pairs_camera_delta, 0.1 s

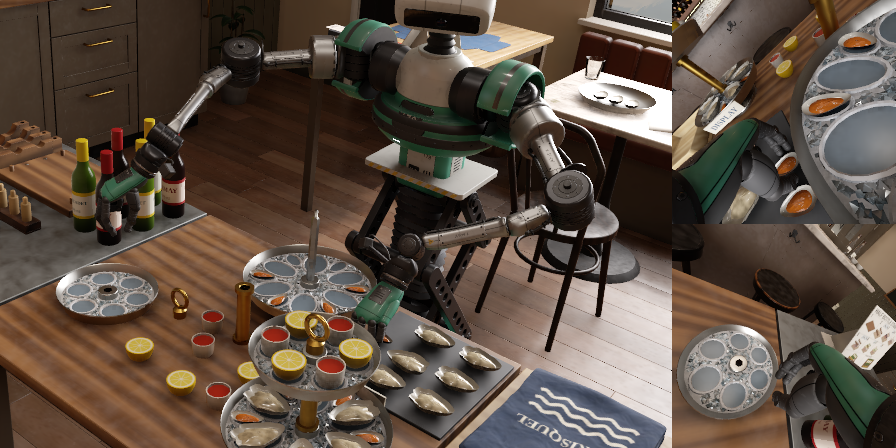R -474 8 1877, -9 88 47, -92 11 -38, 16, tips 15 31 124, 24 62 125, 7 62 125, -10 40 66, -21 39 60. L 59 247 1777, -9 88 47, 63 -31 71, 35, tips 15 -22 124, 23 -72 126, 7 -72 125, -10 -40 66, -21 -39 59. Base. Camera 1061, 9 -88 -46

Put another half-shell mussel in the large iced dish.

R: position x=+0 y=+0 z=+0 grip=+1 thumb thumb_x=+0 thumb_y=+0 thumb_z=+0 index index_x=+1 index_y=+0 index_z=+0 middle middle_x=+0 middle_y=+0 middle_z=+0 ring ring_x=+0 ring_y=+0 ring_z=+0 little little_x=+0 little_y=+0 little_z=+0 | L: position x=+0 y=+0 z=+0 grip=-8 thumb thumb_x=+0 thumb_y=-4 thumb_z=+0 index index_x=+0 index_y=+7 index_z=-1 middle middle_x=+0 middle_y=+5 middle_z=+0 ring ring_x=+0 ring_y=+0 ring_z=+0 little little_x=+0 little_y=+0 little_z=+0 | base forward=+0 left=+0 turn_left=+0.0
